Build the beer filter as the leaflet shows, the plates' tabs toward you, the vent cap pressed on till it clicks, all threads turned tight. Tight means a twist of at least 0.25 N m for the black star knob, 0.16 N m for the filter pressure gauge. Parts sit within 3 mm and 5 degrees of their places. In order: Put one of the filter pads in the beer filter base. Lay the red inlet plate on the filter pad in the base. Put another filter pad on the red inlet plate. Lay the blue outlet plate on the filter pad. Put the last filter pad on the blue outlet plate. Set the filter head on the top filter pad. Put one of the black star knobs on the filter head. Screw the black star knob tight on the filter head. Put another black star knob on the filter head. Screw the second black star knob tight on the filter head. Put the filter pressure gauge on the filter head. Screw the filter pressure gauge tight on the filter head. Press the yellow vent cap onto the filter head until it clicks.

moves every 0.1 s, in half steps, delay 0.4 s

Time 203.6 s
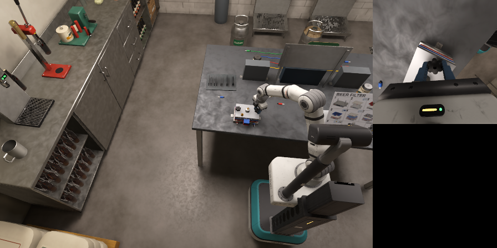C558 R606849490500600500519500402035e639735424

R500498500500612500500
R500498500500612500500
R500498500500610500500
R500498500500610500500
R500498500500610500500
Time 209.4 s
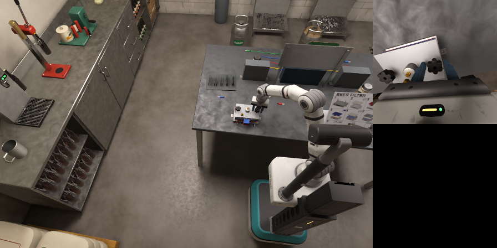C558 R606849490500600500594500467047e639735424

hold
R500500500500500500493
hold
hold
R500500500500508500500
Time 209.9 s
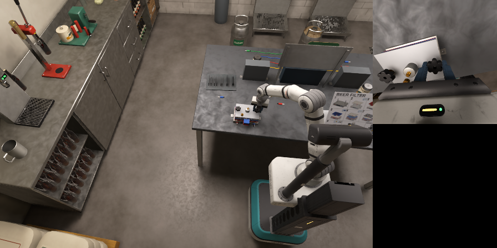C558 R606848490500600500594500466036e639735424

R500500500500542500500
R500500500500582500500
R500500500500606500500
R500500500500610500500
R500500500500612500500
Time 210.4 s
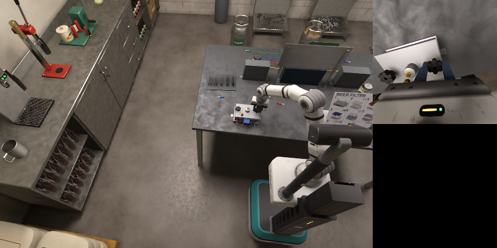C558 R606848490500600500590500457035e639735424

R500500500500612500500
R500500500500612500500
R500500500500610500500
R500500500500610500500
R500500500500610500500
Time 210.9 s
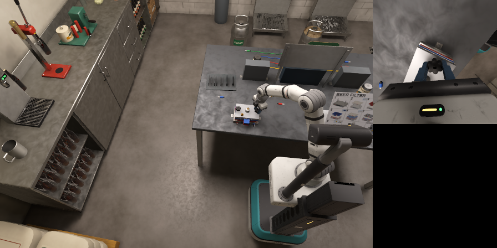C558 R606849490500600500518500402035e639735424

R500500500500612500500
R500500500500612498500
R500500500500612498500
R500500500500610498500
R500500500500610498500
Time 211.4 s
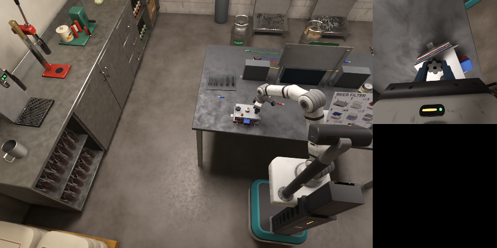C558 R606849490500600500430500429035e639735424

R500500500500612498500
R500500500500612498500
R500500500500610498500
R500500500500610498500
R500500500500612498500
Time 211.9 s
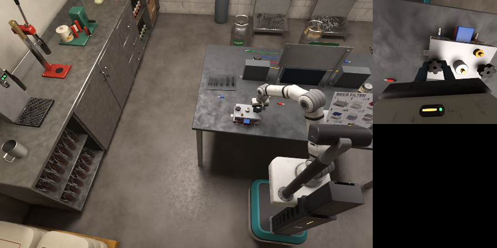C558 R606849490500600500401500517035e639735424

R500500500500612498500
R502500500500612498500
R502500500500610498500
R502500500500610500500
R502500500500610500500
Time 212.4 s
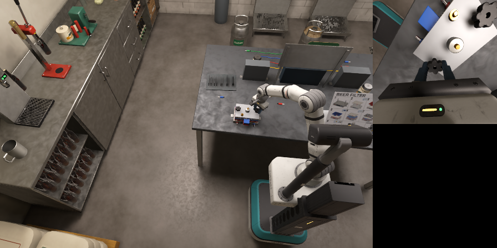C558 R606849490500600500458500591035e639735424

R502500500500608500500
R502500500500594500500
R502500500500576500512
R502500500500546500500
R500500500500522500500
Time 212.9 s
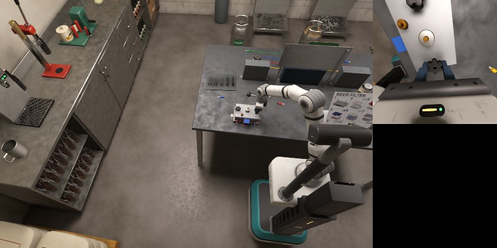C558 R606849490500600500550500587035e639735424

hold
hold
hold
hold
hold
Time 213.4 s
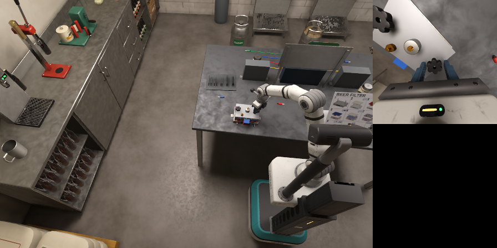C558 R606849491500600500578500562047e639735424

hold
R502500500500454500500
R502500500500410500500
R500500500500386500500
R500500500500384500500
R500500500500384500500
R500500500500384500500
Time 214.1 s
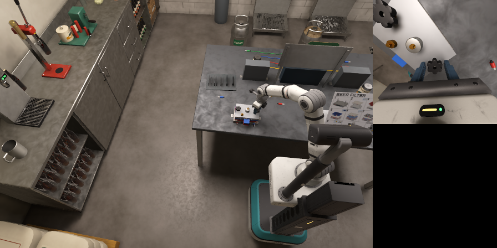C558 R606849491500600500556500583047e639735424

R500498500500384500500
R500498498500382498500
R500500500500384498500
R500500500500384500500
R500500500498384500500
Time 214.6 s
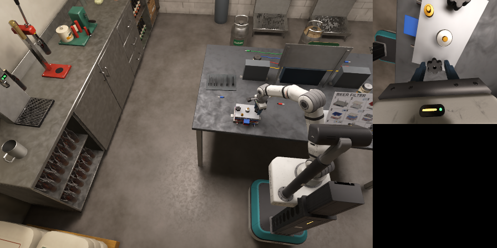C558 R606849491500600500461500592047e639735424

R500500500498384500500
R500500500500384500500
R500500500500384500500
R500498498500382500500
R500500500500382500500
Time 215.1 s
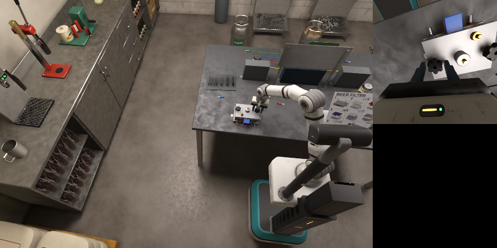C558 R606849490500600500401500515047e639735424

R500500500500384500500
R500500500500384500500
R500498498500384500500
R500500500500384500500
R500500500500384500500
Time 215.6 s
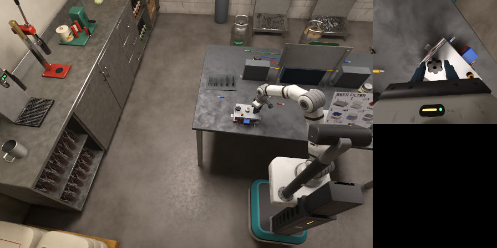C558 R606849491500600500435500424047e639735424

R500500500500384500500
R500498500500384500500
R500498500500384500500
R500500500500384500500
R500502500500390500500
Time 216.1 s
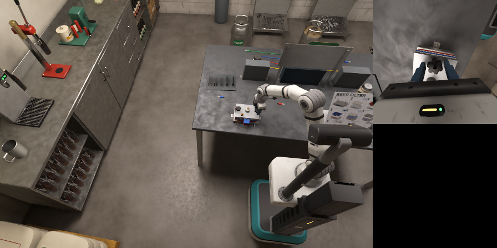C558 R606849491500600500529500404047e639735424

R500500498500428500500
R500498500500470500500
hold
R500500500500500500493
hold
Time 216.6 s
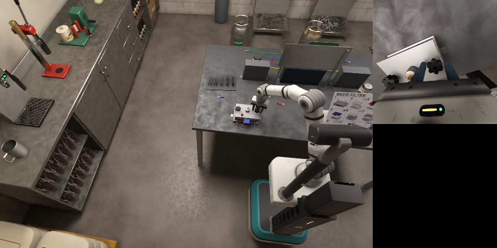C558 R606849490500600500593500464047e639735424

hold
R500500500500500500493
hold
R500500500500500500493
hold
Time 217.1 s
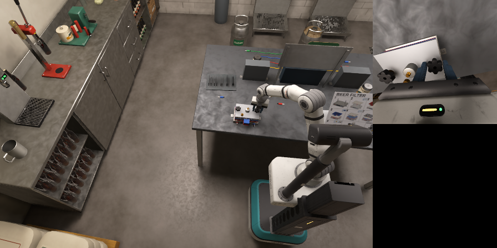C558 R606849490500600500594500466040e639735424

hold
R500500500500508500500
R500500500502546500500
R500500500502590500500
R500500500502614500500
R500500500500618500500
R500500500500620500500
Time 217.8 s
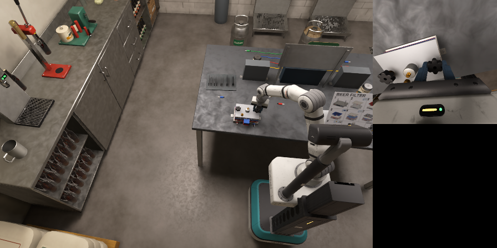C558 R606849490500600500590500456035e639735424

R500500500502620500500
R500500500500620500500
R500500500500620500500
R500500500500620500500
R500500500500620498500
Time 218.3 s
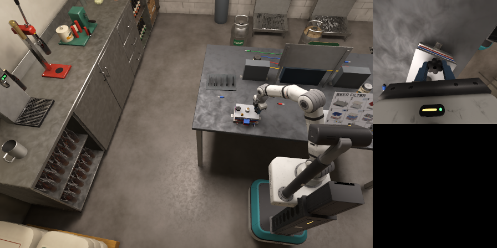C558 R606849490500600500510500401035e639735424

R500500500500620498500
R500500500500620500500
R500500500500620500500
R500500500500620498500
R500500500500620498500
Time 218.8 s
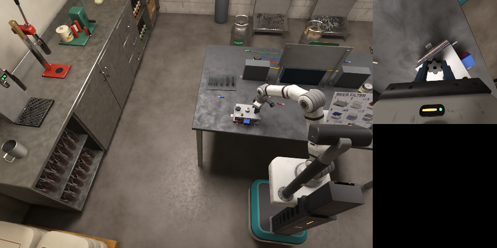C558 R606849490500600500419500441035e639735424

R500500500500620498500
R500500500500618498500
R500500500500618498500
R500500500500620498500
R500500500500620498500
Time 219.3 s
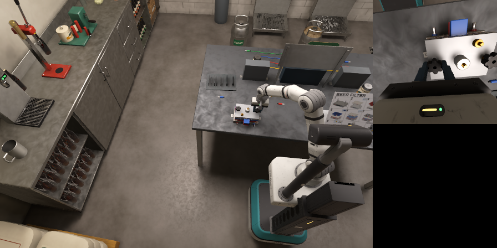C558 R606849490500600500408500540035e639735424

R500500500500620500500
R500500500500620500500
R500500500500620500500
R500500500500616500500
R500500500500602500500
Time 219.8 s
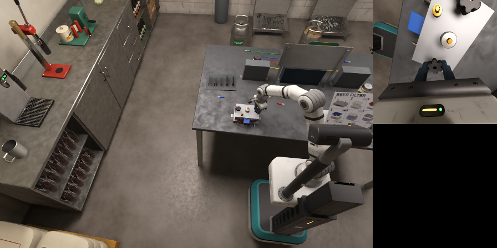C558 R606849490500600500487500599035e639735424

R500500500500580500512
R500500500500550500500
R500500500500522500500
R500500500500506500500
hold
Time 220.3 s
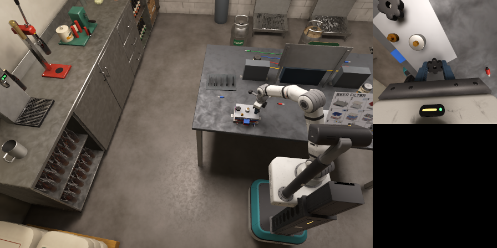C558 R606849490500600500571500571035e639735424

hold
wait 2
R500498500500456500500
R500498500500410500500
R500500500500386500500
R500500500500384500500
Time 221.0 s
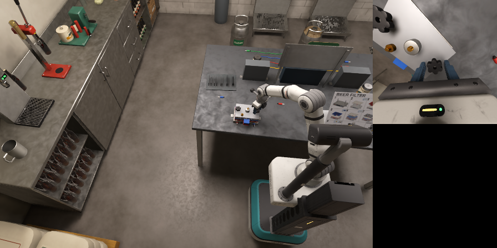C558 R606849490500600500577500563047e639735424

R500500500500384500500
R500500500500384500500
R502500500500384500500
R502500500500382500500
R500498500500382500500
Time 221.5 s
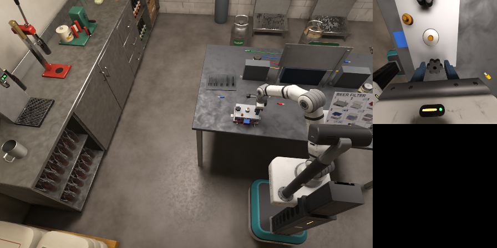C558 R606849491500600500499500600047e639735424

R500498498500384498500
R500500500500384498500
R500500500498384500500
R500500500498384500500
R500500500500384500500
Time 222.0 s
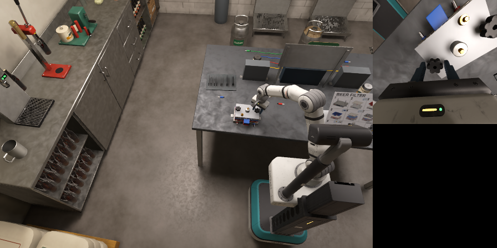C558 R606849491500600500415500552047e639735424

R500500498500384500500
R500500500500384500500
R500500500500384500500
R500500500500384500500
R500498500500384500500
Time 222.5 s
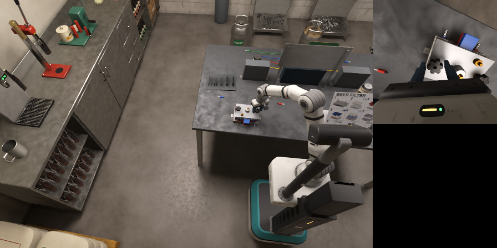C558 R606849490500600500410500456047e639735424

R500498500500382500500
R500500500500382500500
R500500498500384500500
R500500500500384500500
R500500500500384500500
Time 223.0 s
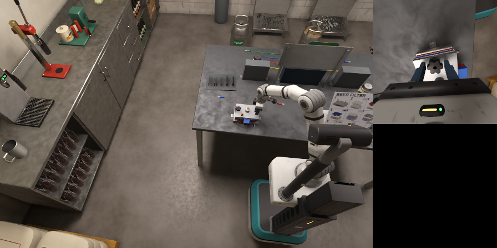C558 R606849491500600500490500400047e639735424

R500500500500384500500
R500500500500392500500
R500498500500428500500
R500498500500470500500
hold
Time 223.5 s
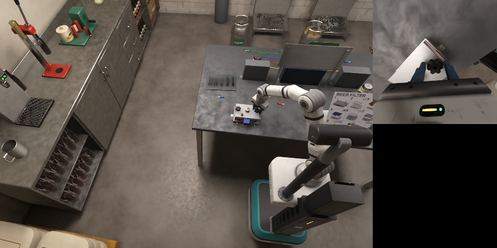C558 R606849491500600500579500439047e639735424

R500500500500500500493
hold
hold
R500500498500500500493
hold
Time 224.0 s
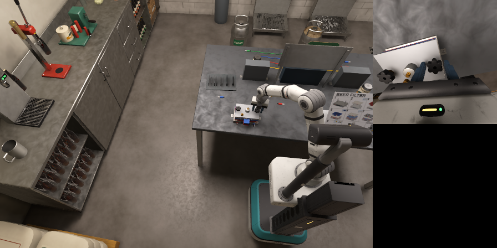C558 R606849491500600500594500467045e639735424

R500500498500500500493
hold
R500500498500500500493
R500500498500508500504
R500500498500546500500
R500500498500588500500
R500500500500614500500
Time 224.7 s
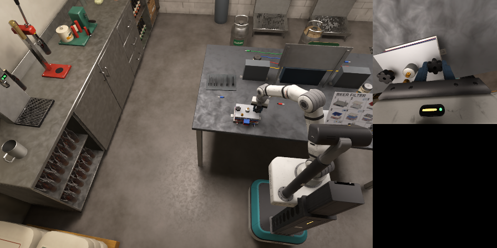C558 R606849491500600500594500467035e639735424

R500500500500620500500
R500500500502620500500
R500500500502618500500
R500500500502618500500
R500500500502618500500
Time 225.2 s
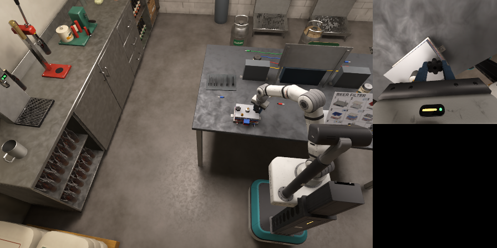C558 R606849490500600500559500419035e639735424

R500500500502618500500
R500500500502618500500
R500500500500618498500
R500500500500618498500
R500500502500618498500
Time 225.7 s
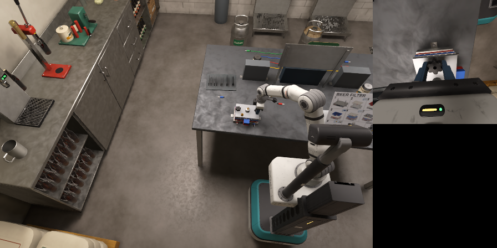C558 R606849490500600500462500408035e639735424

R500500502502618498500
R500500502502620498500
R500500502500620498500
R500500502500618500500
R500500502500618500500
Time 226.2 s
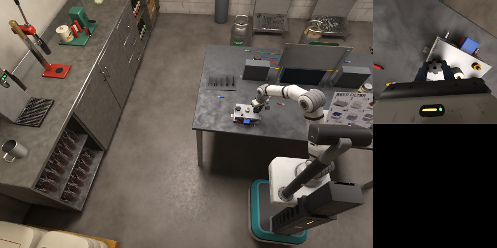C558 R606849490500600500401500485035e639735424

R502500502500618500500
R502500502500618500500
R502500500500618500500
R502500500500612500500
R502500500500576500500
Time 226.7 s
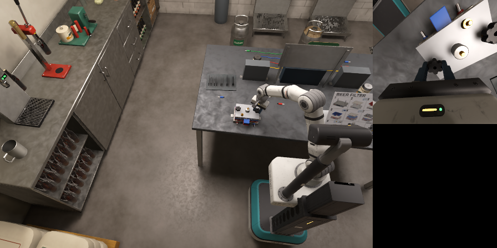C558 R606849490500600500436500577035e639735424

hold
hold
hold
R502500500500504500514
R502498500
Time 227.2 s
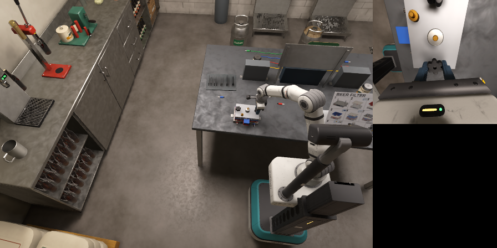C558 R605849490500600500512500599035e639735424

hold
hold
hold
hold
R500486500
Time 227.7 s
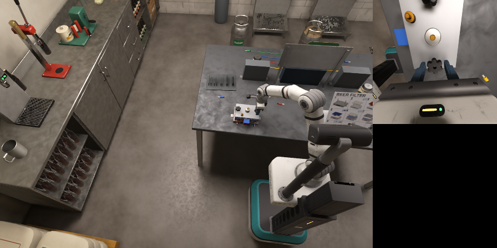C558 R606849490500600500514500599049e639735424

R500470500500500500519
R504446502500498500500
R512434505498494498500
R546454516496480498500
R579488529494466499500
R604514537492456499500
R606518539492454499500
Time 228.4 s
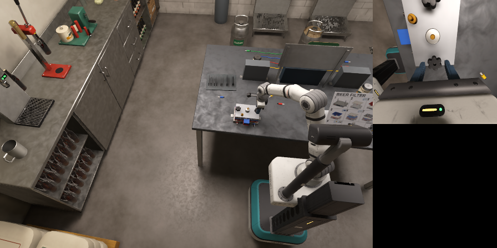C558 R606842491500600500514500599057e641732421

R606516539492452501500
R604514539494452503500
R606516539494452503500
R604516539494454505500
R604518537494454505500
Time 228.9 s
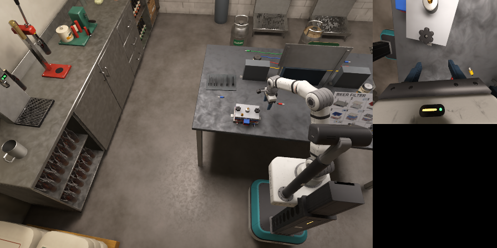C558 R627840498501600495482505598068e650734427

R604516539497452506500
R604516539499450506500
R604516539501450506500
R604516541501450506500
R604516541501450506500
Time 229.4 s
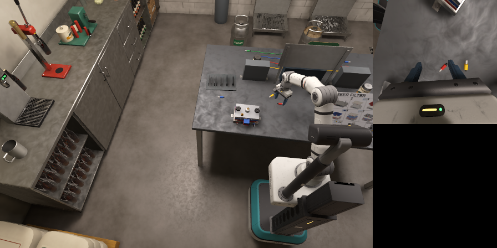C558 R653844508501599490444509582068e661739436

R604516541503450506500
R604518539505450506500
R604516539505448506500
R604516541504446504500
R604516541506446503500
